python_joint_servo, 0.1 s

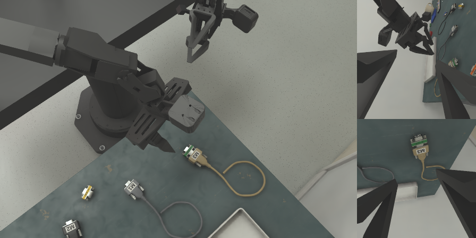R joints 45 33 76 -22 44 44, 516 -88 909, 52 15 -84, -24 97 3, 52. L joints 48 23 123 168 56 -82, 399 48 963, 54 -84 -1, -2 -1 -100, 52. Camera 654 -240 1501, -27 28 -92, 65 76 4
right.servo_j([0.787, 0.575, 1.332, -0.384, 0.763, 0.772])
right.gripper.move(0.052)
left.servo_j([0.831, 0.402, 2.147, 2.938, 0.982, -1.437])
left.gripper.move(0.052)

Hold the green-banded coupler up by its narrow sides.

finish()
